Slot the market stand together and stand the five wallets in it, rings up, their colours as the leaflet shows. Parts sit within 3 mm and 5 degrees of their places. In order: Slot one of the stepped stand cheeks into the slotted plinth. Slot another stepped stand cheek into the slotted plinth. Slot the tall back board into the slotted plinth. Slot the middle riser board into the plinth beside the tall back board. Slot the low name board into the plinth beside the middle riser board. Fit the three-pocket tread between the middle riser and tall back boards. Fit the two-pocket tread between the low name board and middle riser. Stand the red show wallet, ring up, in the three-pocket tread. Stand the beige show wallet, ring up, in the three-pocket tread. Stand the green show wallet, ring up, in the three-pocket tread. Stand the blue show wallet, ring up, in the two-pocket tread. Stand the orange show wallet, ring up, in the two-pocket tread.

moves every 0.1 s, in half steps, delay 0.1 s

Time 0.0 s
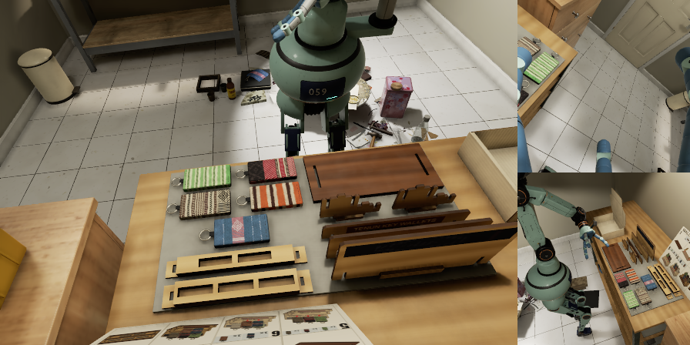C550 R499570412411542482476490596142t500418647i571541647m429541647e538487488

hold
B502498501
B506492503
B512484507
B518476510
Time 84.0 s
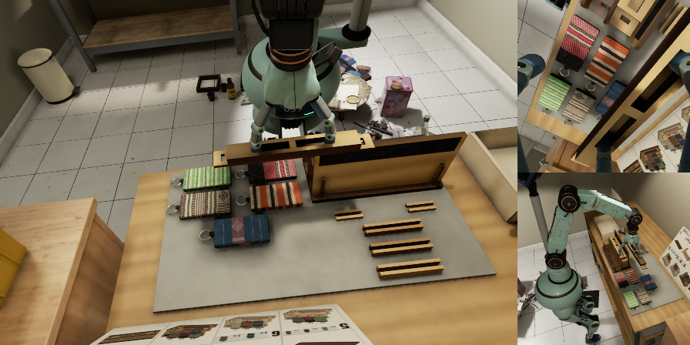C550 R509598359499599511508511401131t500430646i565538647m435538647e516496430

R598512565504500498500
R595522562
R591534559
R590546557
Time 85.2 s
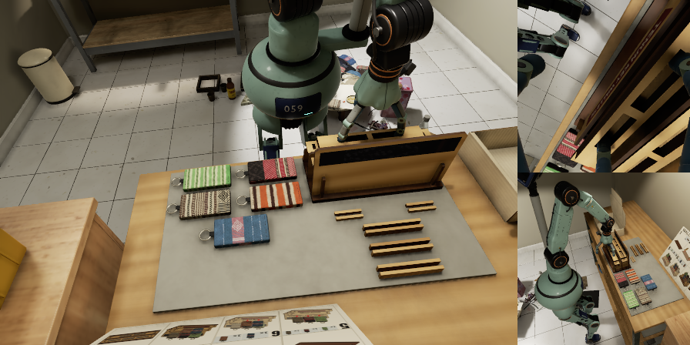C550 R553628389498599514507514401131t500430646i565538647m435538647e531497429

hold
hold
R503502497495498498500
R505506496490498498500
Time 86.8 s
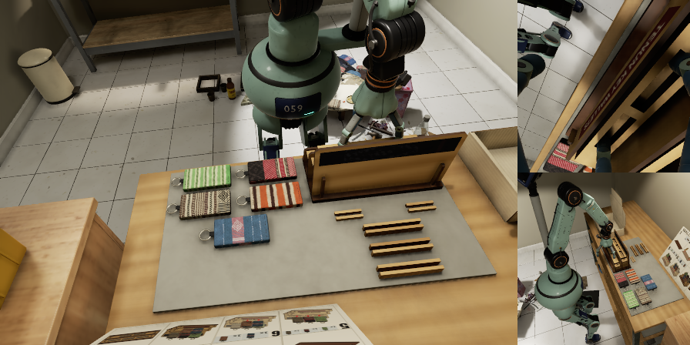C550 R553634388499600509508509401131t500430646i565538647m435538647e532499426

R504500500
R504500500
R500502500
R497502499
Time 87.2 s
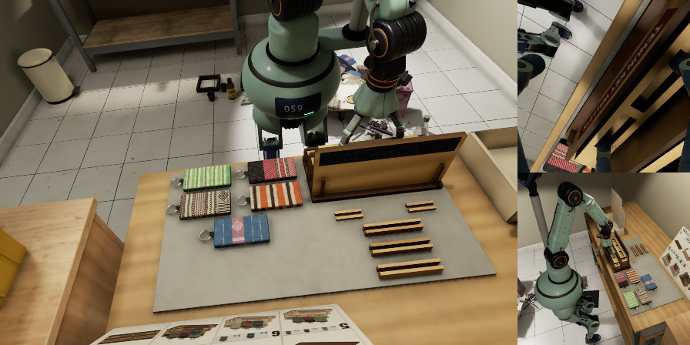C550 R554634388499600509508509401131t500430646i565538647m435538647e533499426

R496504500
Ri503501501m496503500
R498508501i501499502
R500512500
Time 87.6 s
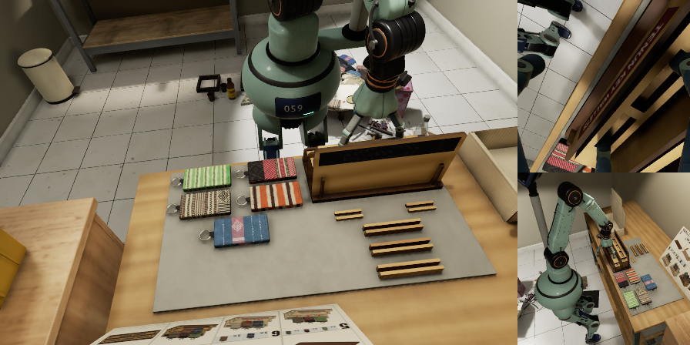C550 R553634388499600508508508401131t500430646i566538647m435538648e532499426

R500512500i506500499m491505497
R500514500i510502497m487506494
Ri514503495m483508492
hold
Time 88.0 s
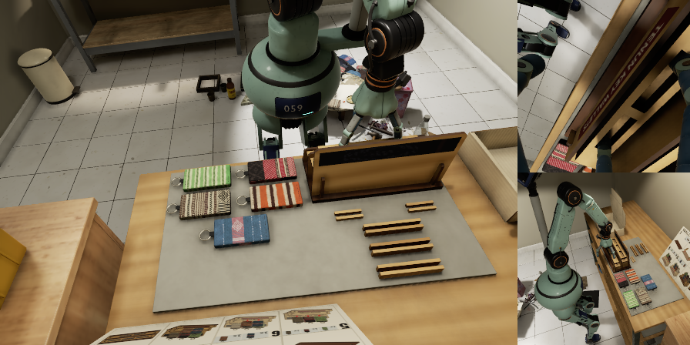C550 R554635388499600507508507401131t500430646i565539649m435539649e533499426

R499514498i506502497m494501498
Ri508502495m491502496
R499512498i508501495m488502494
R500502500i509501495
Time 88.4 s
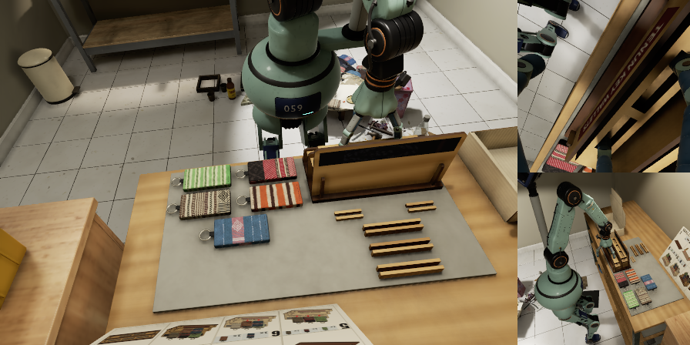C550 R554635388500600506508506400132t500430646i565539649m435539649e533499426

R499492503i514503494m485504493
R499490503i517503494m482505492
hold
hold
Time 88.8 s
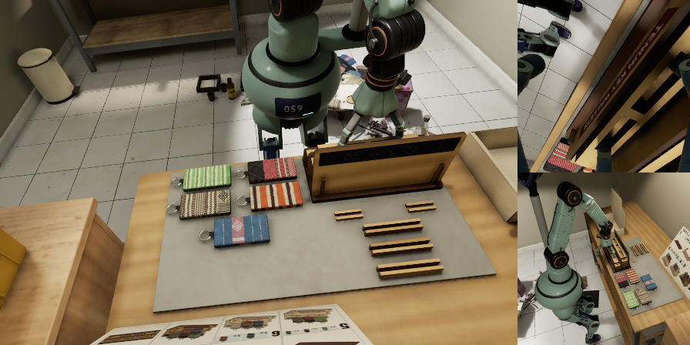C550 R553634388499600508508508401132t500430646i564538647m434539647e532498427

Ri505500500m496500500
Ri506499500m496499501
R501502502497500499500i507499499m496497500
R501504502493502499500i512501497m491499498
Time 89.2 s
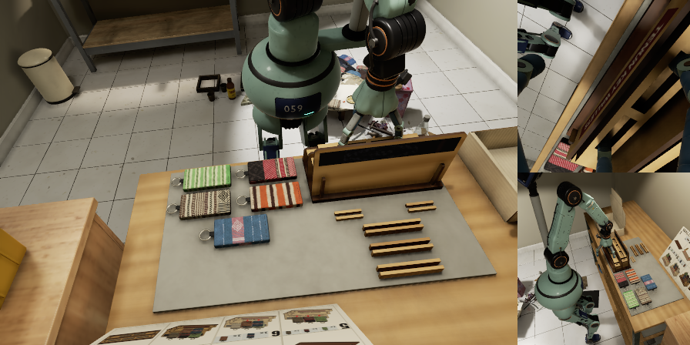C550 R553634389499600509508509401131t500430646i565538648m434539648e532498427

R501504502i515504494m487502495
R499504503i517506492m483505493
R498504501
R497502499i505503497m494503497
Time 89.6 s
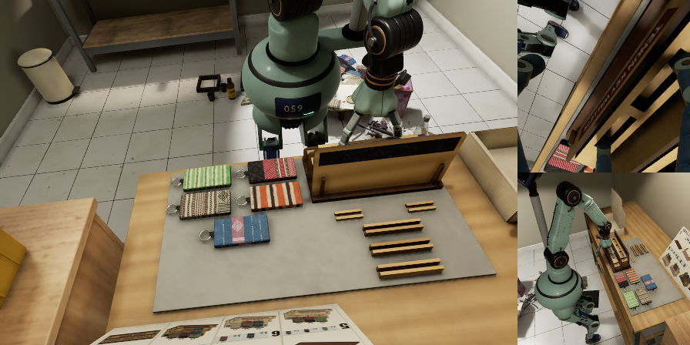C550 R554634389499600506507506400131t500430646i566538649m435538649e532498427

R500502500i508503496m490504495
Ri511503494m490503494
R504502500i513503494m488502494
Ri517503493m484503493
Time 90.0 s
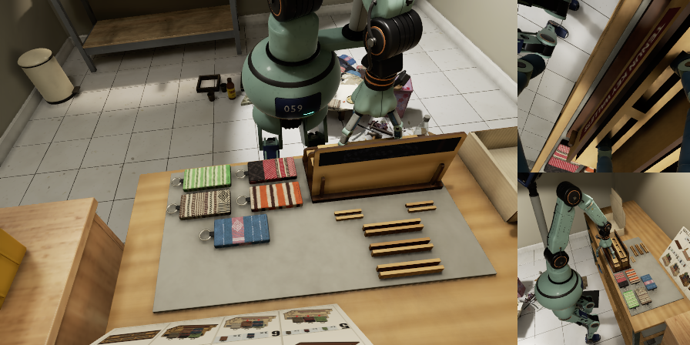C550 R553635389499600505507505400132t500430646i565540648m435539648e532498427

Ri518502493m482502493
R497502499
R497504499
R498506501i505501499m496500500
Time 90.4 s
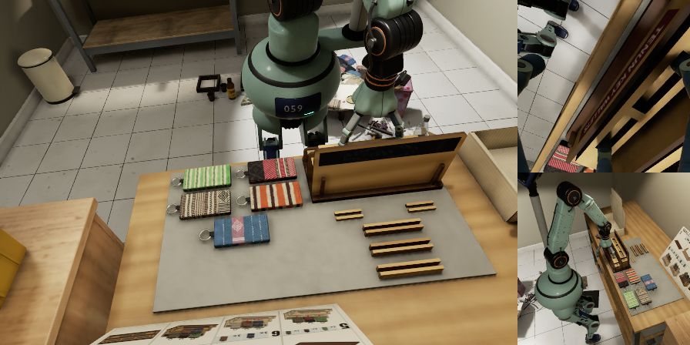C550 R554635389500600505507505400132t500430646i565540647m435539647e532498427

R500510500i505499500m497498501
R500512500i506498500m497497501
R501514502i508497499m495497500
R501516502i511499497m491498499
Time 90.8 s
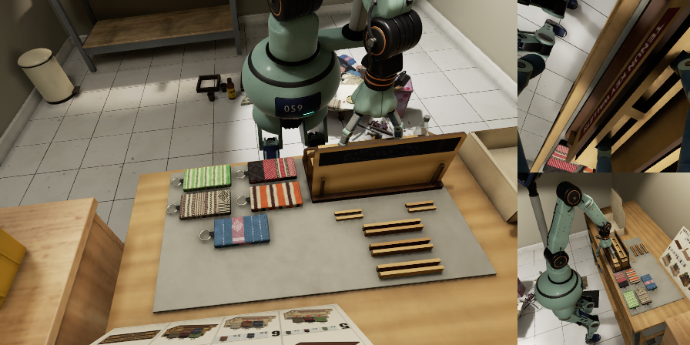C550 R554635389499600504507504400131t500430646i566539648m435538648e532498427

Ri514501495m488499497
hold
hold
R496504502
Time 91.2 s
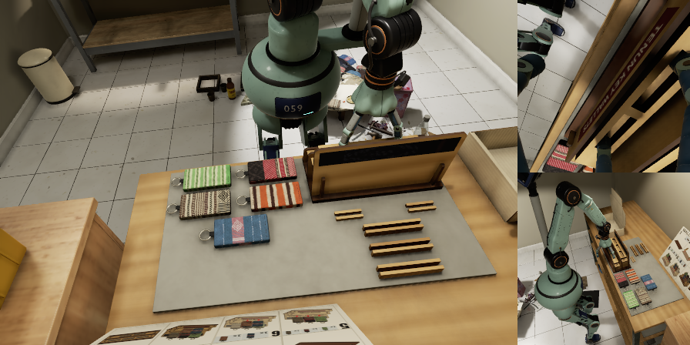C550 R554635389499600503507503400131t500430646i566538649m435538649e532498428

R497492503
R499492503
Ri504503497m493504496
Ri506505496m490505495
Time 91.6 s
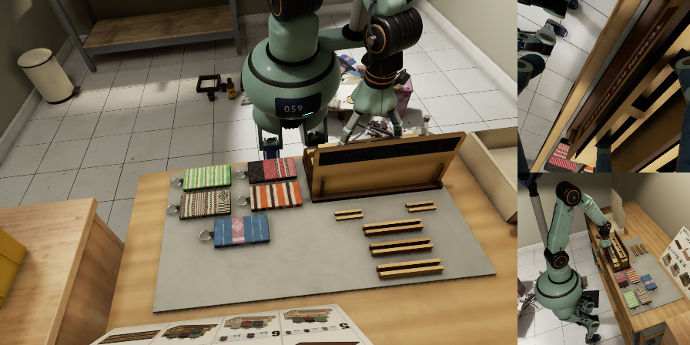C550 R553634389499600505507505400131t500430646i567538649m436537649e532498428

Ri508507494m490504495
Ri513507493m488504494
R499498498501500502500i517506492m485503493
R498500496500500504500i516502494m482503492
